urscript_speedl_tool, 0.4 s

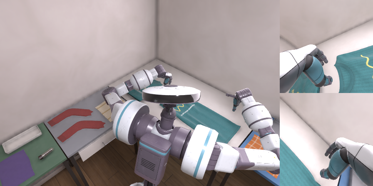R 702 1131 1067, 1 100 0, 51 0 86, 56, tips 22 20 153, 30 96 155, 6 96 155. L 194 1130 1368, 0 100 0, -51 0 -86, 55, tips 21 -20 153, 30 -96 154, 6 -96 154. Base. Camera 1292, -3 66 75, 100 5 0

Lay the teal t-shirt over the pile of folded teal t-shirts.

speedl(in_tool([0.000, 0.000, 0.000, 0.00, 0.00, 0.00]), a=5) # right
rq_move(137) # right
set_thumb([0.000, 0.000, 0.000]) # right
set_index([0.000, 0.000, 0.000]) # right
set_middle([0.000, 0.000, 0.000]) # right
speedl(in_tool([0.000, 0.000, 0.000, 0.00, 0.00, 0.00]), a=5) # left
rq_move(137) # left
set_thumb([0.000, 0.000, 0.000]) # left
set_index([0.000, 0.000, 0.000]) # left
set_middle([0.000, 0.000, 0.000]) # left
set_base([-0.022, -0.156, 0.275])
